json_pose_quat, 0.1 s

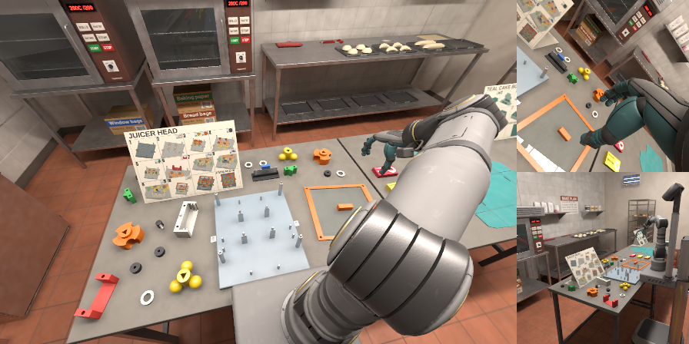R 330 -236 347, 0 0 -100, 100 3 0, 61, tips 13 3 104, 18 76 105, 3 77 105. Base. Head -12 47. Camera 17 143 714, 67 -14 -73, -20 -98 0
{"arm": {"position": [0.330, -0.236, 0.347], "rotation": [0.000, 0.697, 0.717, -0.001], "gripper": 0.061, "thumb": [0.013, 0.003, 0.104], "index": [0.018, 0.076, 0.105], "middle": [0.003, 0.077, 0.105]}, "base": [0.000, 0.000, 0.000], "head": [-0.202, 0.819]}

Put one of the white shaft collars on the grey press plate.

{"arm": {"position": [0.385, -0.195, 0.310], "rotation": [0.000, 0.691, 0.723, 0.000], "gripper": 0.054, "thumb": [0.013, 0.006, 0.105], "index": [0.018, 0.073, 0.105], "middle": [0.003, 0.074, 0.105]}}
